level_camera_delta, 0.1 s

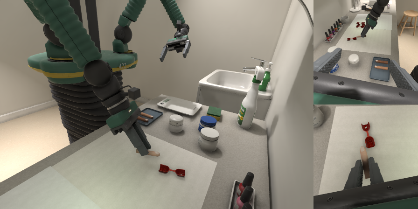R -22 326 383, 51 85 -14, -26 0 -97, 16. L 84 99 795, -26 48 -84, -87 26 42, 110. Camera 379, 2 41 91, 100 -4 0

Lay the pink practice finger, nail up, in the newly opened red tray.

R505513478500498500498 L500500500
